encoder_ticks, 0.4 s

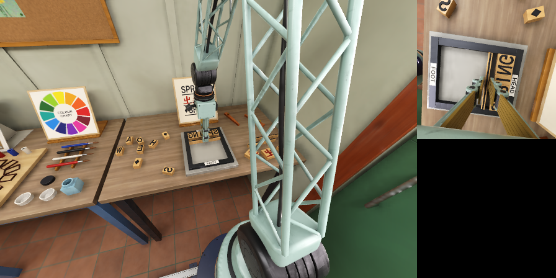R joints 11 20 128 0 32 96, 569 -100 57, 0 0 -100, 96 -29 0, 16. Torso joints 9. Base. Head -29 43. Camera 52 169 584, 64 -36 -68, -49 -87 0
2168,2276,3510,2048,2407,3143,16,9,0,0,2048,1713,2537

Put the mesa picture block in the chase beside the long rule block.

2168,2254,3496,2048,2444,3143,16,9,0,0,2048,1715,2538
